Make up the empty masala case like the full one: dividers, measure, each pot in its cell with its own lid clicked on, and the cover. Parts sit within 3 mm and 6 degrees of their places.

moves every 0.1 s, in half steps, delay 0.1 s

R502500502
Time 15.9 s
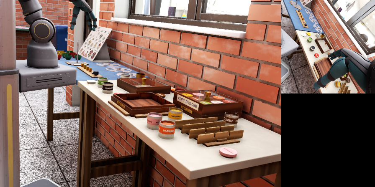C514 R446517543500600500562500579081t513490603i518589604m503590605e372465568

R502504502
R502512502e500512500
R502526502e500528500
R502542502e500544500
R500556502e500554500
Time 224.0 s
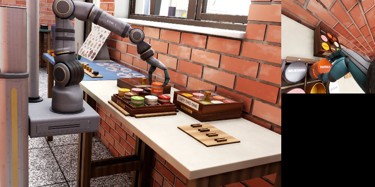C514 R525569565500600500598500479044t513511605i518568605m503566606e423500568

R503520500498502501500
R504540502497506502500
R504554502
R503554500
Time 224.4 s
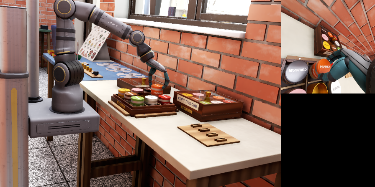C514 R525573565499600499597500478044t514511605i518568605m503566605e425500568

R503542500
R502528499
R502514499
hold
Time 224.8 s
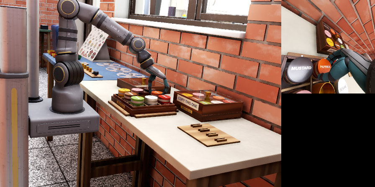C514 R525579565499600499597500477044t514511605i518568605m503566605e428500567

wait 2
Rt501515498i499491499m501494499
R500500500t500500501i500499500m500499500
Rt500499500i500501500m500501500
R500498500t500499500i500502500m500502500
R500490500t500499499i500502500m500502500
R501476502t500498500i500503500m500503500
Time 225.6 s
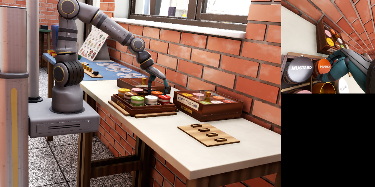C514 R525579565499600499597501477049t514508605i518570605m503568606e428500567

R500454507500494500500t500493500i500508500m500508500
R497436520500484500500i500507500
R493434548500472500500t499496500i500503500
R487442575500462500500
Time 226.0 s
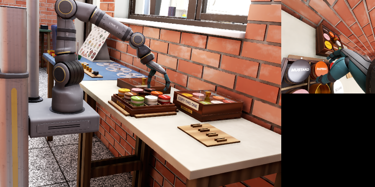C514 R525572567499600499598500481062t514502605i518577605m503575606e425500568

R483458598500456500500t499500500
R480472610501452502500
R481482617503450500500
R479488618503450500500
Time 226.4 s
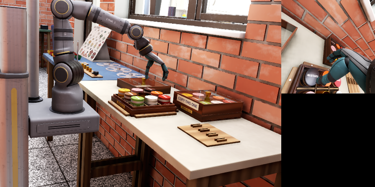C514 R522565582500600498600500504063t513501605i518577605m503576606e421501567

R480492620503450500500
R479496621503450500500
R479500621503448500500
R479500621502448499500
